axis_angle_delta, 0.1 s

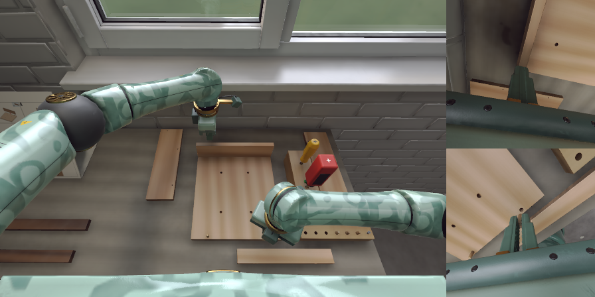R 254 -124 72, 1 0 -100, -50 -86 -1, 6. L 543 44 130, 1 0 -100, -100 0 -1, 0. Base. Head 0 55. Camera 119 0 664, 57 0 -82, 0 -100 0

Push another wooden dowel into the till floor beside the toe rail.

right position: 0.0 0.0 -0.7; rotation: -0.05 0.99 -0.16 0.3; gripper: 0.0
left position: 0.0 0.0 0.0
base: 0.0 0.0 0.0
head: -0.1 0.0
